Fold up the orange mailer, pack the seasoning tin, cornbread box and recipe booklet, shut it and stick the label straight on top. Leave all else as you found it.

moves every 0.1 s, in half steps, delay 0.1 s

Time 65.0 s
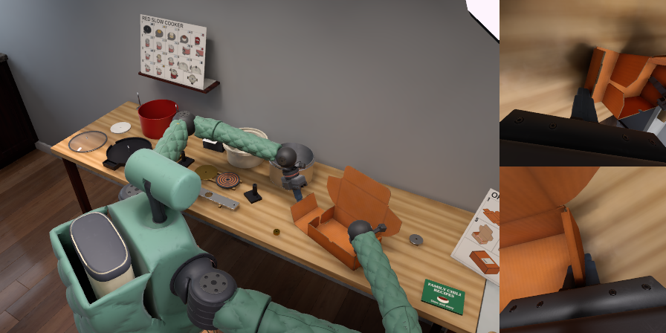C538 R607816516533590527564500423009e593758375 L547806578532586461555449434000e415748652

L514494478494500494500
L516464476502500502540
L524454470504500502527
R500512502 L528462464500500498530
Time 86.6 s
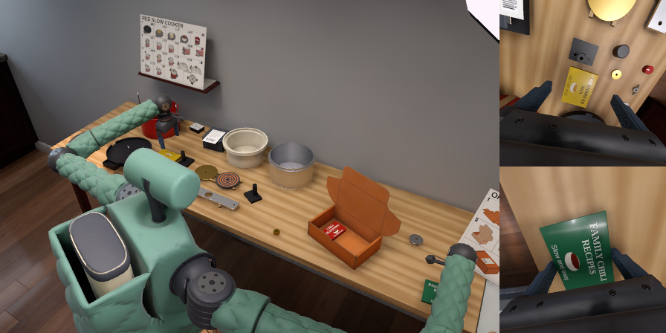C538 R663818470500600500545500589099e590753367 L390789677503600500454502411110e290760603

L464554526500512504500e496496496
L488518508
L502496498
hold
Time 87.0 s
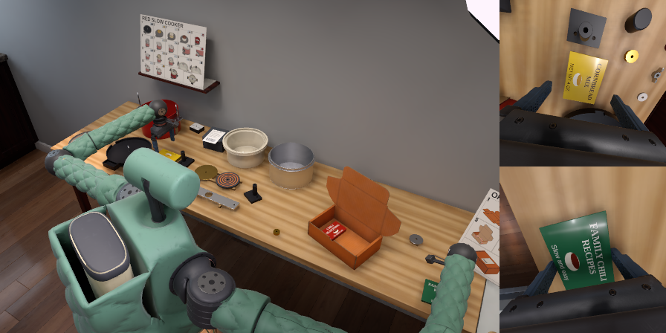C538 R664818470500600500545500589099e590753367 L383799682500600499448500415110e288761600

hold
hold
L502496498
L502494496
hold
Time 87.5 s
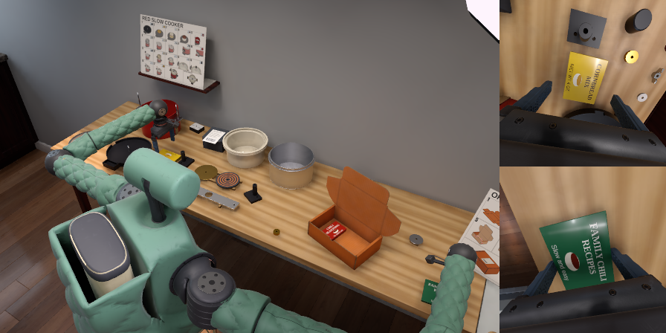C538 R663818470500600500545500589099e590753367 L383799682500600500448500415110e288761600

L500496496
hold
hold
L498532496
L496568496e500500500
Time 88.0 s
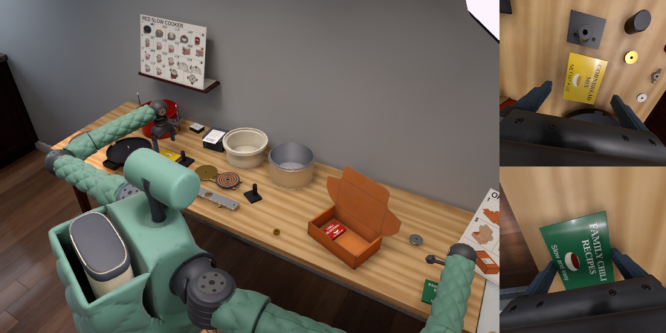C538 R664818470500600500545500589099e590753367 L383801682500600500448500415110e288761600

L494576496e500500500
L498564498e504502504
L500546498
L500526498
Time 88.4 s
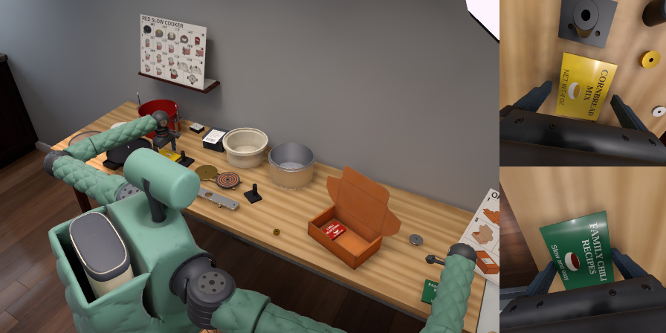C538 R663818470500600500545500589099e590752367 L383816682500600500448500415110e287762599

L498512496
hold
hold
L500496498502498500460
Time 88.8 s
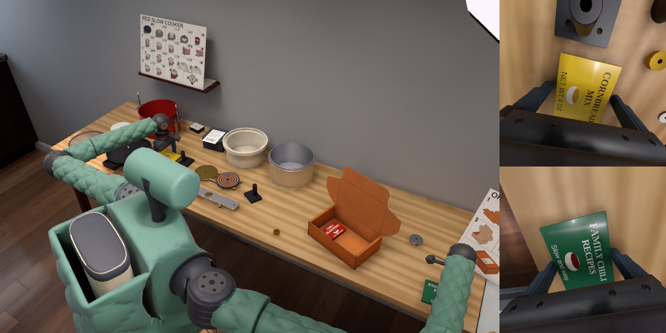C538 R664818470500600500545500589099e590752367 L383818682500600500448500415110e287761599

L500496498500498500460
L500496498500500500460
L500496498500502500490
L500496498500500500490
L500496498500500500490
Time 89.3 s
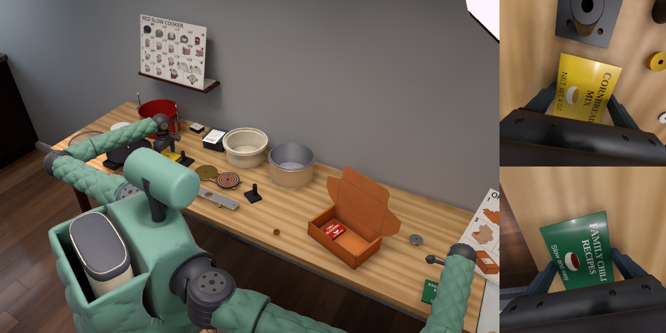C538 R663818470500600500545500589099e590752367 L383818682500600500448500414089e287761599

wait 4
L500482496
L500462496
L500420498e508498512
L500384498e512500516
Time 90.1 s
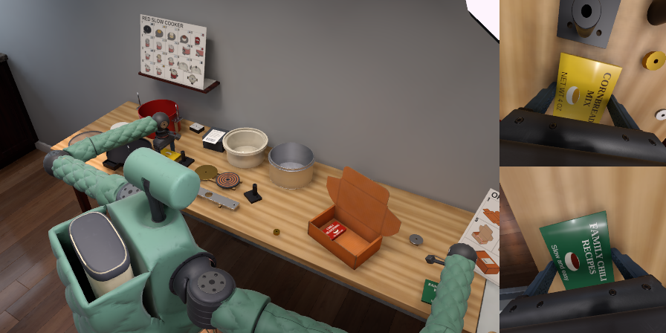C538 R663818470500600500545500589099e590752367 L383815682500600500448500415089e287761599

L504372494e516496522
L514378488500498500500e520488528
L540414470500492500500e526488534
L566444454500486500500e526482536
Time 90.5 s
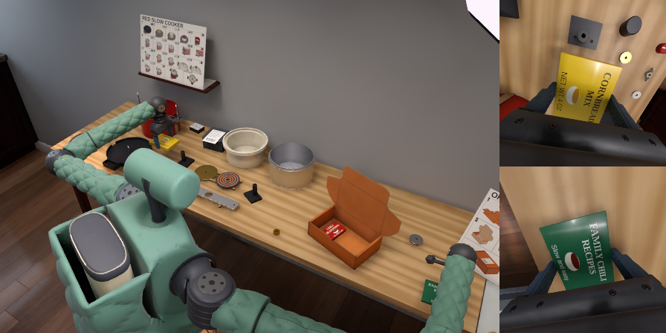C538 R663818470500600500545500589099e590753367 L384790681501600500449500414089e289761601

L586472438500482502500e532478542
L602486427500480500500e540478548
L608494423500480500500e548474554
L608496421498480498500e552470556
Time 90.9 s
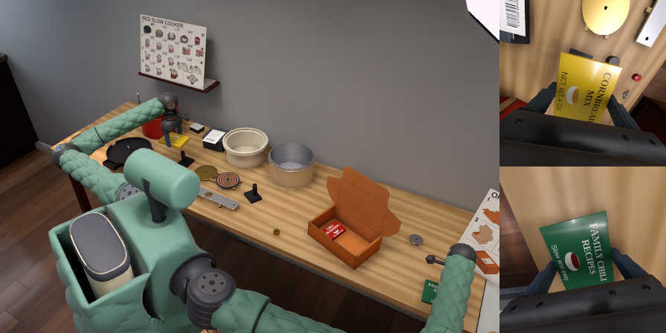C538 R664818470500600500545500589099e590753367 L405783667500600501462501408089e297756611

L610496421498478498500e556464560
L610496423500478498500e568462564
L608496423500480500500e576462568
L608494423500480498500
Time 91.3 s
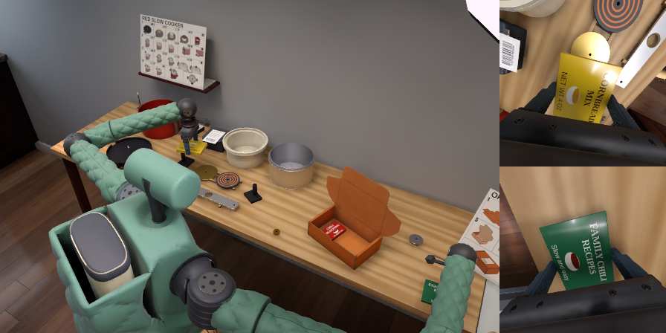C538 R664818470500600500545500589099e590753367 L425783653500600500475500403089e306751620

L610496421498478498500
L608496423498478498500
L610496423500478500500
L608496423500480500500e620448561
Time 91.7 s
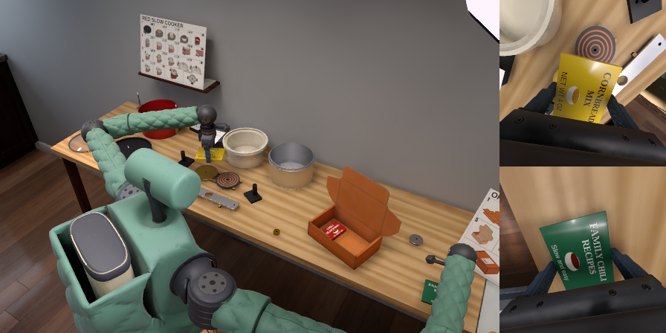C538 R664818470500600500545500589099e590753367 L452783635500600500493500400089e329740636

L610496421500480498500
L606494425500480498500
L606496425498478498500
L608496423498478498500e646456535
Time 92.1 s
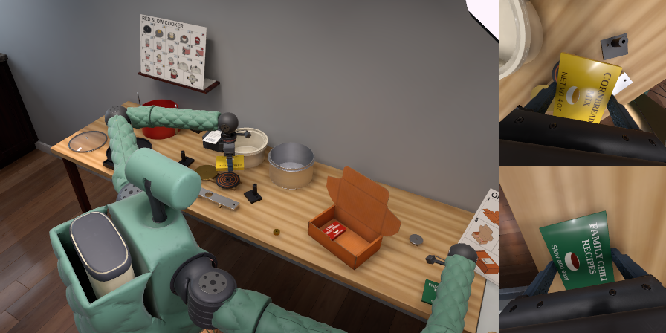C538 R664818470500600500545500589099e590752367 L472783621500600501506501400089e348733645

L608496425500480498500e648456527
L600494431500482498500e642462517
L562496456500488500500
L522496484
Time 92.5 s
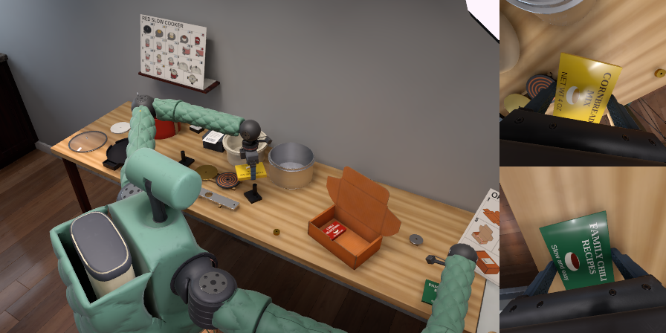C538 R664818470500600500545500589099e590752367 L495782605500600500521500402089e377724651

L498496500
hold
hold
hold
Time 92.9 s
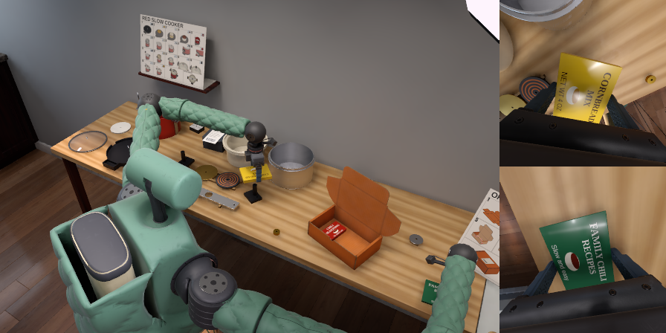C538 R664818470500600500545500589099e590752366 L498782603500600500523500403089e381723651

L496498502
hold
L496498502
hold
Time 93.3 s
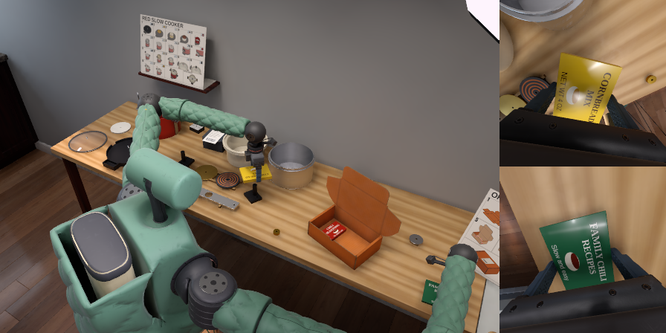C538 R664818470500600500545500589099e590752366 L498783603500600500523500403089e381723651

hold
hold
L542496470500490498500
L588496438500482498500
L612496421500480500500e658470493
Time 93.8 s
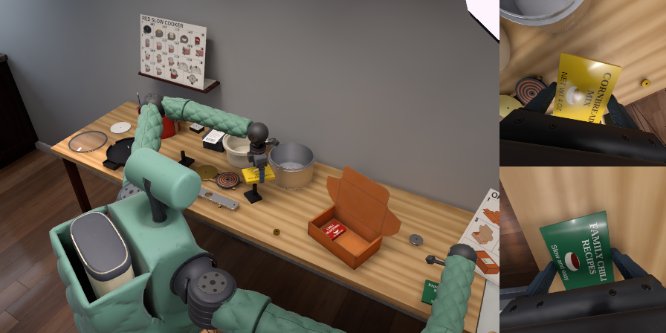C538 R663818469500600500545500589099e590752366 L507782597500600500530500405089e394721651

L610498423500478500500e654472483
L608496421500478500500e652480477
L606496423500478498500e646482469
L606496425500480498500e640486463
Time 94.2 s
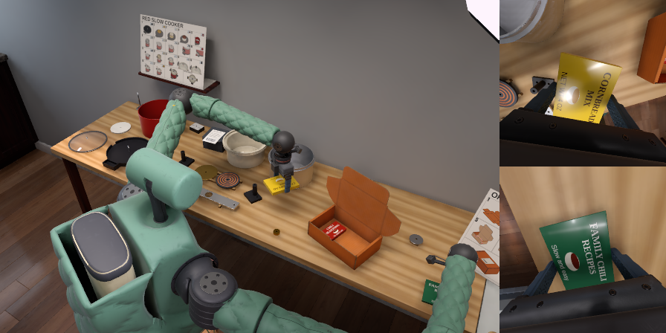C538 R664818470500600500545500589099e590752367 L528783583499600500543501410089e417716648

L606494425500480498500e640492455
L602498423500482498500e634496449
L602500419500484498500e630500443
L596502418500488498500e624504439
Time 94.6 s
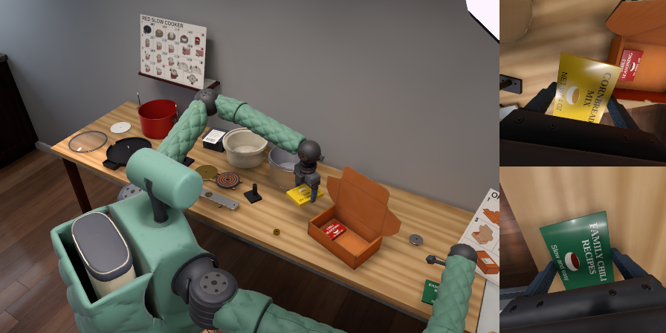C538 R664818470500600500545500589099e590752366 L554783565499600501557501418089e451712636

L596504412500492498500e622508433
L596506410500494498500e620512427
L594506412500494498500e616516421
L590506414500494498500e608514417
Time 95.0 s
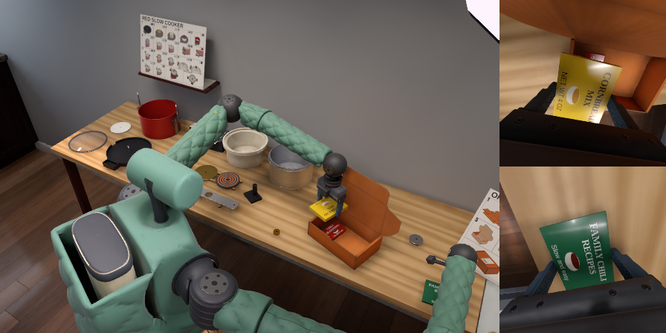C538 R664818470500600500545500589099e590752366 L573784548499600500561501421089e470712626

L588514416500494498500e604520413
L570534432500496498500e584536430
L548560454500496498500e564548448
L524592478e544562470
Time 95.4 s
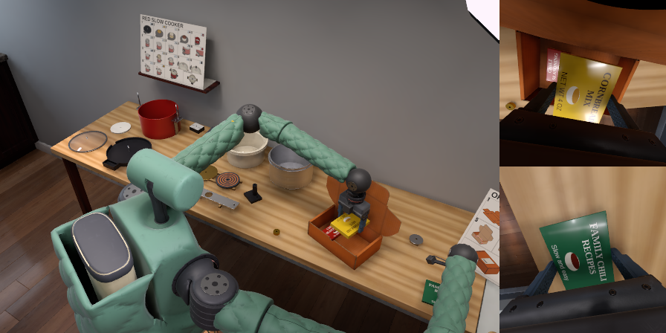C538 R664818470500600500545500589099e590752366 L590790531499600501564501423089e489715610

L506610494e532574484
L498598502e520564492
L496570502
L498540500
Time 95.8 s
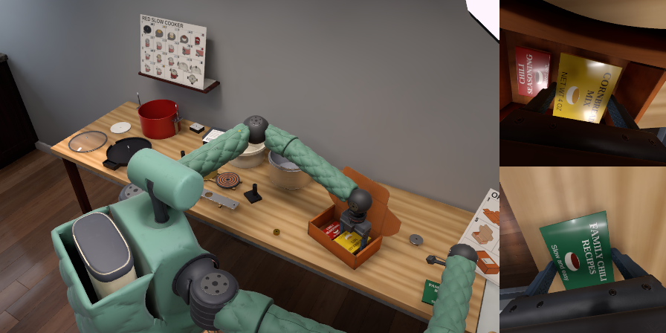C538 R664818470500600500545500589099e590752366 L592813530500600500564500423089e496728606

L496524500500500500510
L496510500
hold
hold
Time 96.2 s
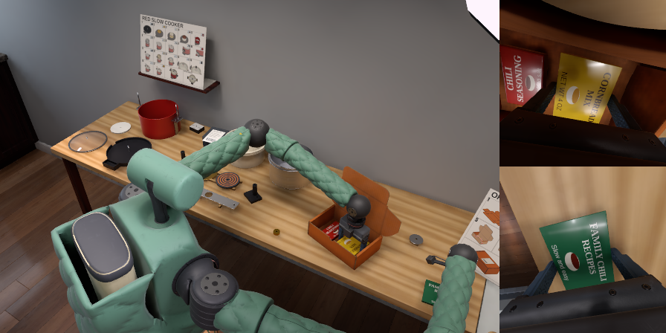C538 R664818470500600500545500589099e590752366 L592817529500600500564500424099e496730606

hold
hold
R496484500 L498476500
R496464500 L498450500
R498420502 L496418500e500468494
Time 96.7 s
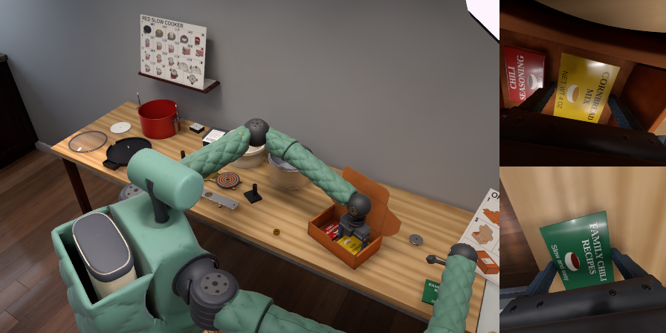C538 R664816470500600500545500589099e590752366 L593814529500600500564500423099e496729606

R496384502 L490396500500500500460e496454494
R488372504 L486390506500500500460e490456500
R476388510500502500500 L478406516498504500460e482466510
R452420528500508500500 L466428536492520494460
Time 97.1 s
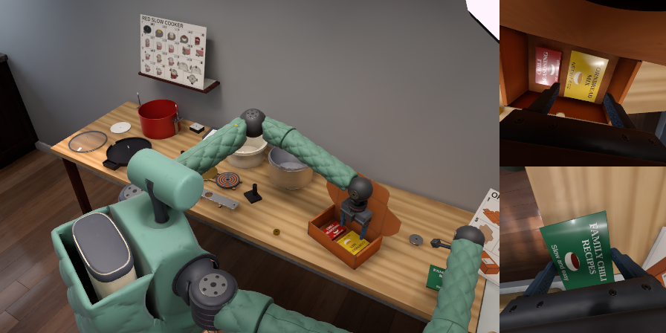C538 R662794470500600500545500589099e590746365 L591794530500600500564500423072e493719608

R424456544500514500500 L452450556488536488468
R402476557500516500500e506496516 L438468574486542484500
R390488561500516502500e508500518 L432476578486544482500
R382494561500518502500e510504524 L428478582486546480500
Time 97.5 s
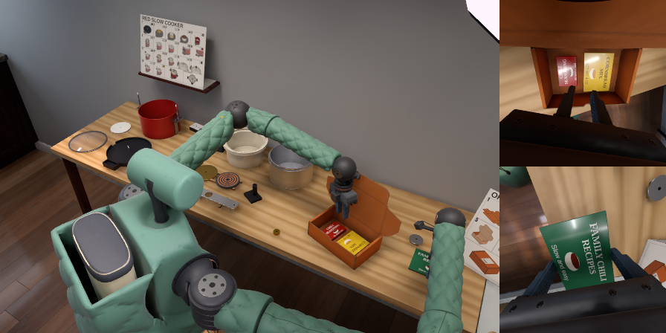C538 R646785480501600500554500584099e590742366 L580784543509599491542488410029e477717622

R382494561500518502500e512502530 L428478582488544480500
R384496563500518502500e516502540 L428478582490544478500
R386496567500518500500e518504546 L432478580492544476500
R392496573500516500500e522504560 L442478576492544476500
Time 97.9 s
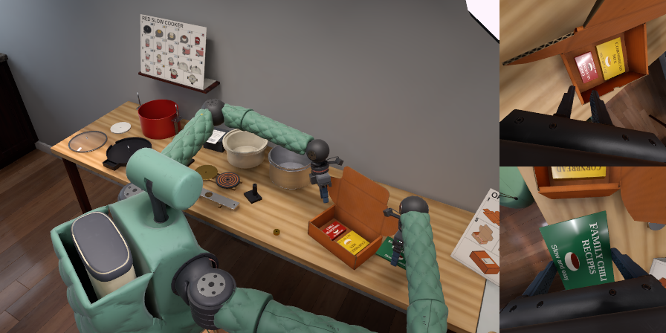C538 R621785493500600500565500576099e592742369 L565779561520596478507476403029e451724639

R402498581500514502500e526504576 L456480566494542474500
R414500592502512502500e528506592 L480478560494546468500
R421502602502510500500e529504606 L500476554494554462500
R427504606500508500500e527506614 L522474550496556456500
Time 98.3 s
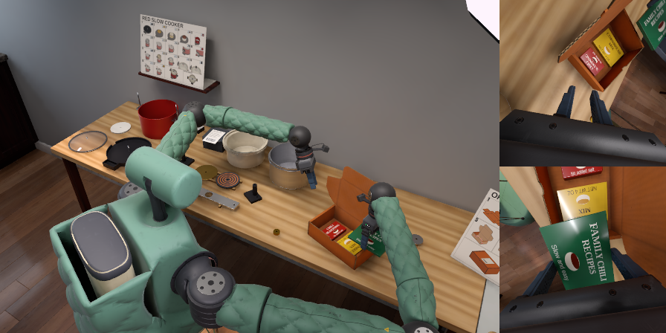C538 R601785511500600500572500569099e596742383 L558775575530589465468475409029e429732648

R431502604500508502500e523506618 L536468546500552452500
R436518594500506500500e515510608 L542468544502552450500
R448540574502506500500e510520586 L540472536502546452500
R466574544e504542556 L526482520502528468500
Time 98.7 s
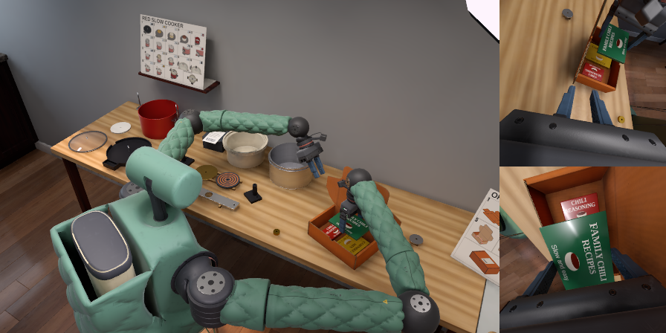C538 R587789532500600499576500565099e600742405 L566770585542576450430492429029e424743650

R486592518e500548530 L510486504502510486500
R496594498
R500568496 L498498494500500500500
R500544496 L498500498
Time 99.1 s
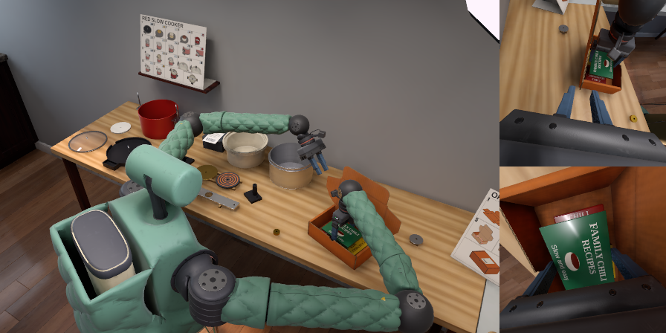C538 R585807537500600500576500564099e601750411 L568768587545572447424500435029e423747650

R498526498500500500510
R498508500500500498507
R498500500 L498496498
R498496498500500500500
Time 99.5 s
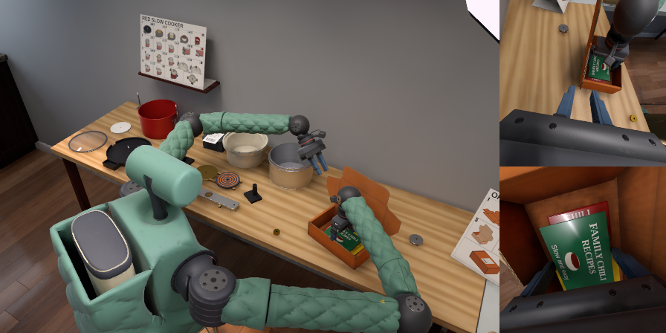C538 R585813537500600500576500564106e600754411 L568768587545572447424500435029e423747650

hold
hold
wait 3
L498496496
L498496494
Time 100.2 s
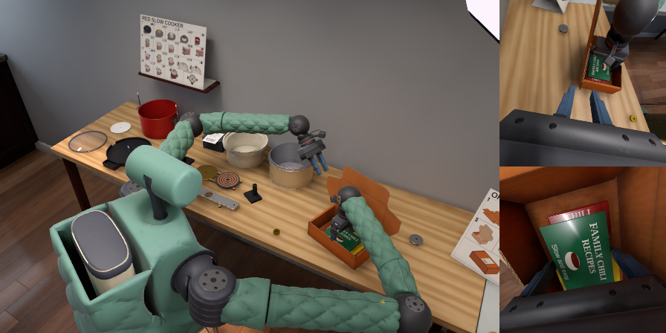C538 R585813537500600500576500564106e600754411 L568768587545572447424500435029e423747650

hold
hold
hold
R496476496
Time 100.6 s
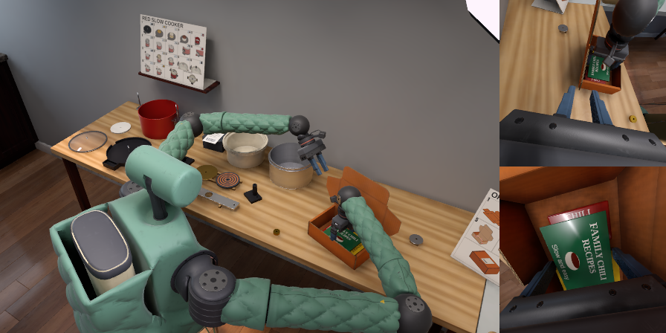C538 R585813537500600500576500564106e600754411 L568768586545572447424500435029e423747650

R494450494500500500460
R492410490500500500460
R490382486500500500460e502454502
R498364480504500502460e502446488
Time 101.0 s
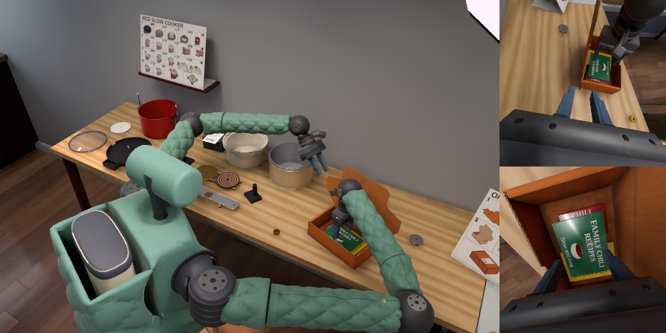C538 R583795535500600500577500564060e601746410 L568768586545572447424500435029e423747650

R508366476508500506473e498450480
R516366474510500510500
R524366476510500510500
R534374482510500510500
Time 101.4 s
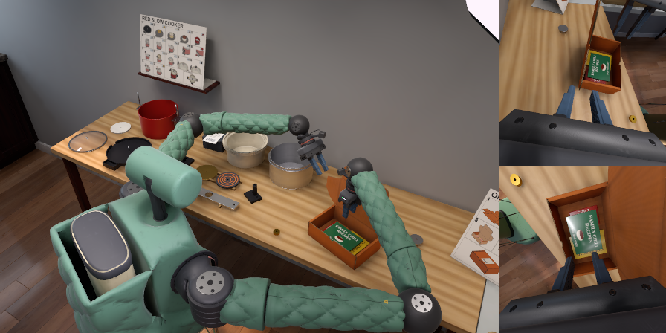C538 R586770531496600506577499564033e600738404 L568768586545572447424500435029e423747650

R546374492510500508500e498462502
R558382506508500508500e500462520
R570394520508500508500e502468540
R584434540506500508500e504482558
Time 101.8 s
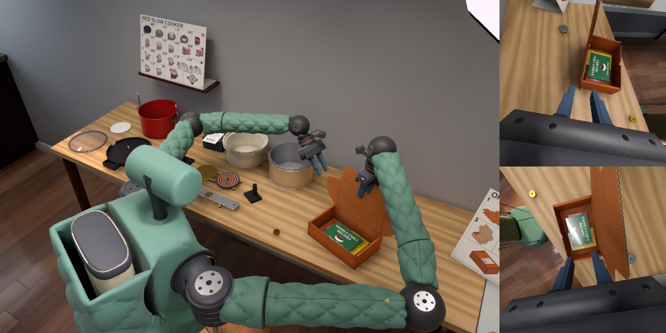C538 R597745530489599513576500564033e599729402 L568768586545572447424500435029e423747650

R586470550502500506500
R554496534
R516500512500500500500
hold
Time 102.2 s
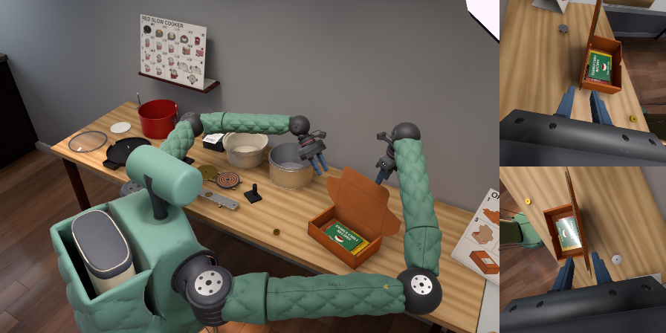C538 R612739538484598514576503565033e600726412 L569768586545572447424500435029e424747650

R496496496
R498498498500500500500 L500500496500500500503
R502506504496500506500 L518524484498500502500
R502512508492500510500 L536546468498500502490
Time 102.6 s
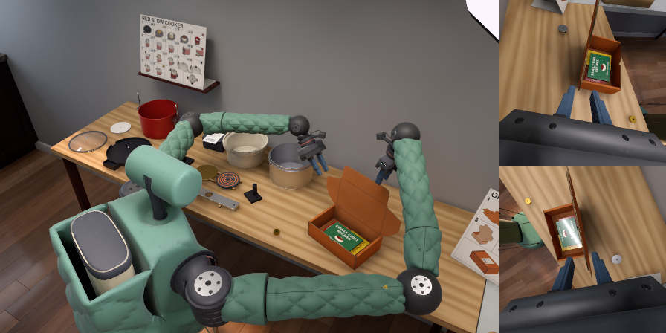C538 R611739538484598514576503565033e600726412 L569768586545572447424500435029e423747650

R500520508 L538552460
R496526504498502502500 L528542464500500500476
R488534500 L518530470e536518488
R484540500500500500476 L510520478500500500494e530512490
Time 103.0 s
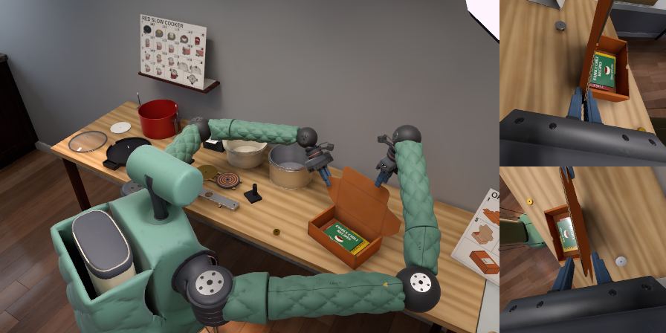C538 R611746540480597511576509564033e601729414 L577780578544572446423498436006e433752647

R486538502 L504508488
R492530504 L502508496
R498516504
R498506500504500494500
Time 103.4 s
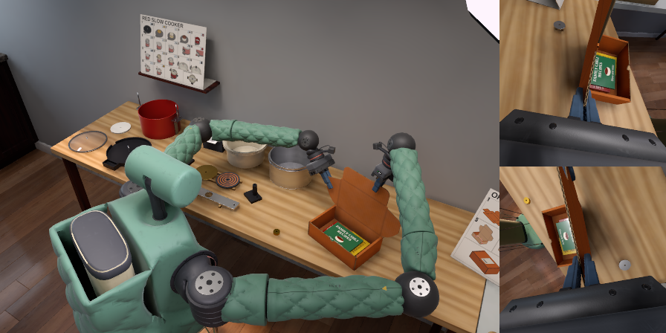C538 R609752540480597511576509564008e601732414 L577780577544572446424499436002e434752647

R492502492524500470500e498508454
R482502482546500444500e491516400
R478502478558500432500e483528380
R480504480558500432500e479532386 Le510518496
